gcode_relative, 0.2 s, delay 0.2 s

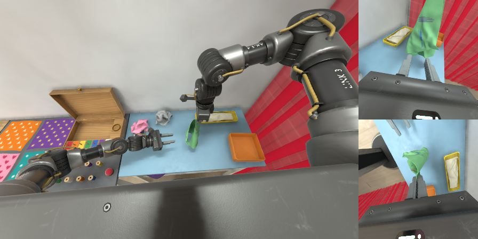R 429 -132 341, 0 0 -100, 99 -13 0, 2. L 421 12 171, 19 -93 -31, -98 -20 0, 34. Base. Head -5 57. Camera 120 -6 837, 54 -5 -84, -9 -100 0

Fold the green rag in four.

T1 G91 G1 X0.2 Y0.0 Z0.0 A0.0 B-0.1 C-5.2 S0.4
T2 G91 G1 X0.0 Y-2.6 Z1.1 A-0.3 B0.1 C3.1 S33.9
